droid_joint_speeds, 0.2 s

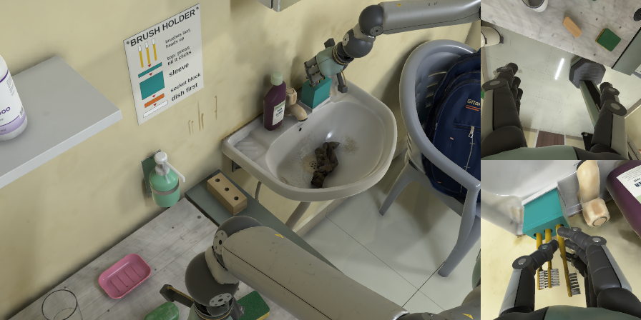R joints 106 54 -119 89 -55 -19 67, 689 -431 222, 51 -21 -83, 54 84 11, 6, tips 0 -12 145, 23 4 145, 0 13 148, -23 5 145. L joints -18 133 9 109 -62 33 -142, 459 445 339, 0 0 -100, 0 -100 0, 126, tips 0 76 145, 23 -74 147, 0 -74 147, -23 -74 147. Torso joints 860. Base. Camera 233 755 1259, 34 -57 -75, -85 -53 1

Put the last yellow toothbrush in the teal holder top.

[-0.10, 0.01, 0.00, -0.05, 0.12, 0.01, -0.03, 1.00, 0.000, 0.000, 0.000, 0.000, 0.000, 0.000, 0.000, 0.000, 0.000, 0.000, 0.000, 0.000, 0.00, 0.01, 0.01, 0.00, 0.00, 0.00, 0.01, 0.00, 0.000, 0.000, 0.000, 0.000, 0.000, 0.000, 0.000, 0.000, 0.000, 0.000, 0.000, 0.000, 0.000, 0.000, 0.000, 0.00]
